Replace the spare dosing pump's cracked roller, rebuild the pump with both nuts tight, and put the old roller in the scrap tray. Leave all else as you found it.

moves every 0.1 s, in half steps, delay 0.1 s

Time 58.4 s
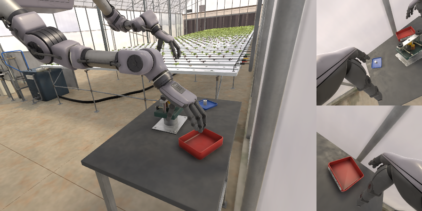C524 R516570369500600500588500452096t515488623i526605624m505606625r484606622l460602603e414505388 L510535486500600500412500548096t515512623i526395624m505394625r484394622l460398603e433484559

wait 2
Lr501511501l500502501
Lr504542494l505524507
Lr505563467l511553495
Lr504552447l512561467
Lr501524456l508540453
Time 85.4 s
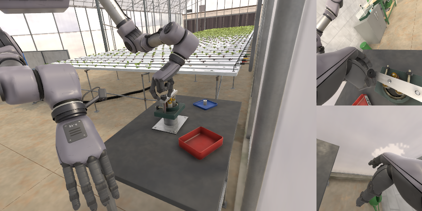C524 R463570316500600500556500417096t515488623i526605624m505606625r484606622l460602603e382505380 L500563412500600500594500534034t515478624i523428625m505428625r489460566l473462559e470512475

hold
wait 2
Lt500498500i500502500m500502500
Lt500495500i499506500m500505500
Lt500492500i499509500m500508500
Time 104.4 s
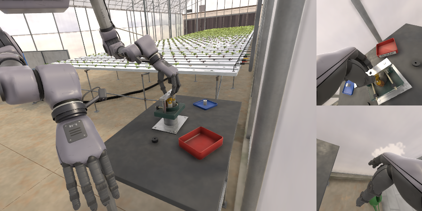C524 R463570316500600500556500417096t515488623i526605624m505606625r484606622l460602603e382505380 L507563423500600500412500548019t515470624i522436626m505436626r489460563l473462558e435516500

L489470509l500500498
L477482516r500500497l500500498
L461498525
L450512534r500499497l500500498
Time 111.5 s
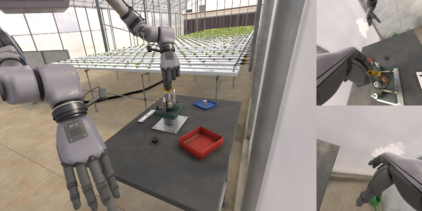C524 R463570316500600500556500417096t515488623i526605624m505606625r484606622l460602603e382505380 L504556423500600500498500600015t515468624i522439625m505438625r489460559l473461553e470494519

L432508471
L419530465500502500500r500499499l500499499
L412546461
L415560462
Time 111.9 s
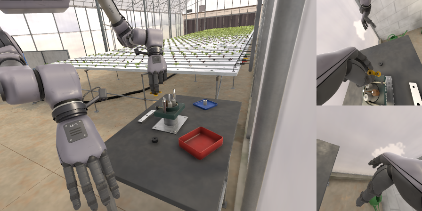C524 R463570316500600500556500417096t515488623i526605624m505606625r484606622l460602603e382505380 L489559417500600500499500600015t515468624i522439625m505438625r488458557l472461552e454507512

L422572467501502502500
L433584473
L444588475500502500500
L458590483
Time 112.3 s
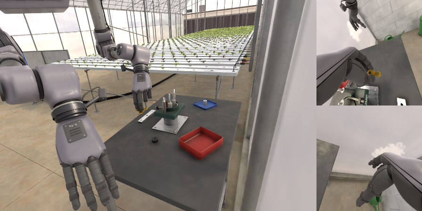C524 R463570316500600500556500417096t515488623i526605624m505606625r484606622l460602603e382505380 L474575410499600501500499600015t515468624i522439625m505438625r488458557l472460551e426518496

L470588488t501490498m500504499r500499499
L484576493t501489497i499506499
L494562497i499507498m500505498
L498544501
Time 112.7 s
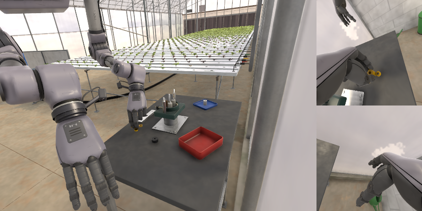C524 R463570316500600500556500417096t515488623i526605624m505606625r484606622l460602603e382505380 L468593407500600501500499600014t515468624i522439626m505438625r488457556l472460551e419520488

L499530503
L500516500t500491497i500506498m500504498
Lt500492498i500505499m500503499
hold
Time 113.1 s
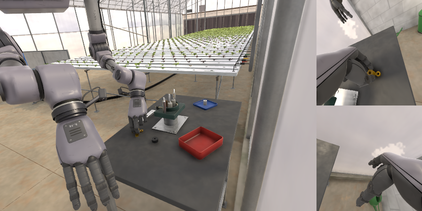C524 R463570316500600500556500417096t515488623i526605624m505606625r484606622l460602603e382505380 L468599407500600500500500600014t515468624i522439625m505438625r488457556l472460551e420520486

hold
Lt501496499i500503499m500502499
Lt501500500i500500499m500501500
Lt500501500m500499500
Li500499500
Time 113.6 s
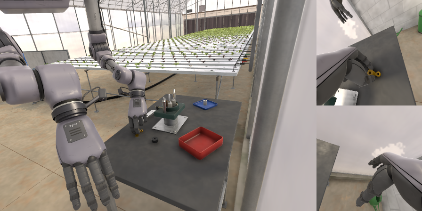C524 R463570316500600500556500417096t515488623i526605624m505606625r484606622l460602603e382505380 L468598407500600500500500600016t515469624i522439626m505438625r488457556l472460551e420520486

Lt500501499i500499500m500498499
Lt500501500i500498501m500498500
Lt500505500i501495500m500495500
L500498500t500506500i501492500m500494500r500502505l500501504
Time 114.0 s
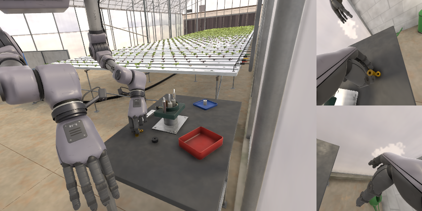C524 R463570316500600500556500417096t515488623i526605624m505606625r484606622l460602603e382505380 L468598407500600500500500600019t515471624i522437626m505436625r488457556l472460551e420520486

L500488500i501494499m500495500r500503506
L501474502500502500500r500502508l500501505
L506458503499504498500l500501504
L511446507498508497500r500500504l500501504
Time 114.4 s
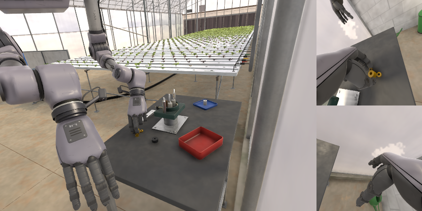C524 R463570316500600500556500417096t515488623i526605624m505606625r484606622l460602603e382505380 L468596408500600500501500600031t515476624i523430625m505430625r489460562l473461555e419520487

L523436515497512495500
L537426523496518493500
L552420529497526490500
L561420536496530489500
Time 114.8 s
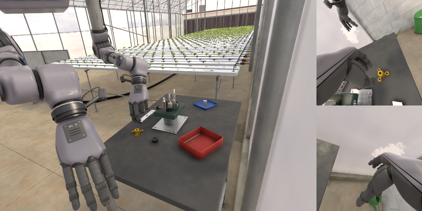C524 R463570316500600500556500417096t515488623i526605624m505606625r484606622l460602603e382505380 L473582410504600498510502600031t515476624i523430625m505430625r489460566l473462559e424518494

L566422537495532487500
L568428541496532486500
L566438537497530488500
L563448535498524489500
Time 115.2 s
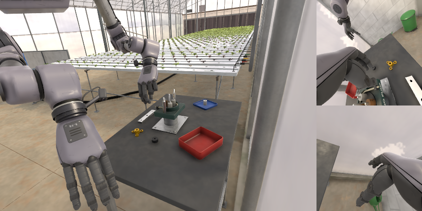C524 R463570316500600500556500417096t515488623i526605624m505606625r484606622l460602603e382505380 L486566418513599493532502595031t515476624i523430625m505430625r489460566l473462559e448509511

L556462532498518492500
L550478529499514494500
L536500521500510496500
L522520513501506497500
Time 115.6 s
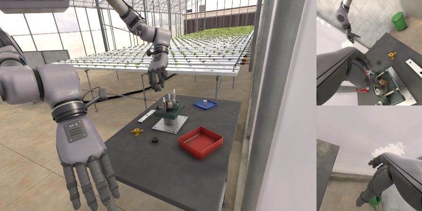C524 R463570316500600500556500417096t515488623i526605624m505606625r484606622l460602603e382505380 L499557425518598490546501589031t515476624i523430625m505430625r489460566l473462559e471491522

L509542507
L504554502
L500558500
L500556500
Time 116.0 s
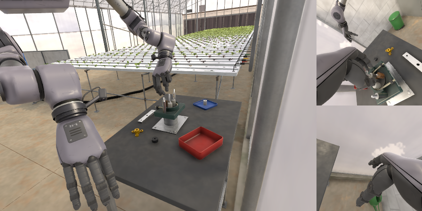C524 R463570316500600500556500417096t515488623i526605624m505606625r484606622l460602603e382505380 L502565427519598490548500587031t515476624i523430625m505430625r489460566l473462559e469494519

L500542500
L500530500
L500516500
hold
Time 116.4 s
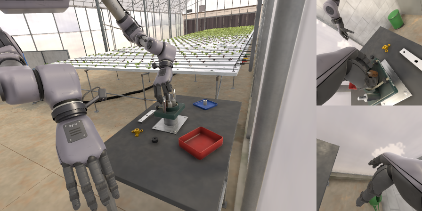C524 R463570316500600500556500417096t515488623i526605624m505606625r484606622l460602603e382505380 L502574427519598490548500587031t515476624i523430625m505430625r489460566l473462559e463501514

hold
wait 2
Lt500498500i500502500m500503500
Lt500494500i499506500m500507500
Lt500491500i499509500m500510500
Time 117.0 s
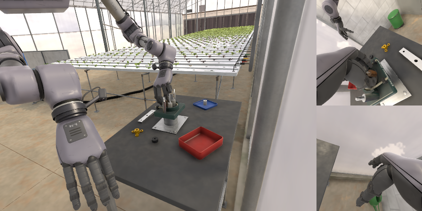C524 R463570316500600500556500417096t515488623i526605624m505606625r484606622l460602603e382505380 L502575427519598490548500588029t515476624i522431625m505431625r489460566l473462559e462502514

Lt500490500i499510500m500505500
Lt500497500i500504500m500505500
Lt500498500i500504500m500504500
Lt501499499i500501499m500503499
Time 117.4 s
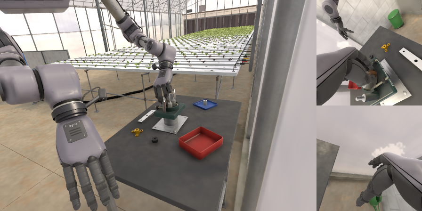C524 R463570316500600500556500417096t515488623i526605624m505606625r484606622l460602603e382505380 L502575427519598490548500588014t515468624i522439625m505438625r489460566l473462559e462502514

L500498500t501493498i500503499m500503498r500500498l500500498
L500488500i500502499r500500497
L500476500t501492498i500503499m500503499l500500497
L500466500t500493498r500500497
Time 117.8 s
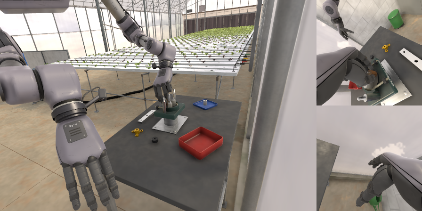C524 R463570316500600500556500417096t515488623i526605624m505606625r484606622l460602603e382505380 L502573427519598490548500588012t515467624i522440625m505440625r489460563l473462558e463501515

L500462500r500500497l500500498
L500460500l500500498
L500458500m500504498r500500497l500500498
L503448494500494500500
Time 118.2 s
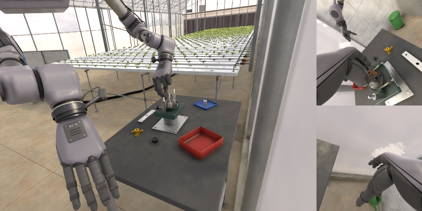C524 R463570316500600500556500417096t515488623i526605624m505606625r484606622l460602603e382505380 L502565427519598490548500588012t515467624i522440625m505440625r489460560l473462555e467496519

L508442486500490500500m500505498r500499497l500499498
L517448474499486503500l500499498
L528458458499484503500t501493498l500499498
L540482439500478500500r500499499l500499498
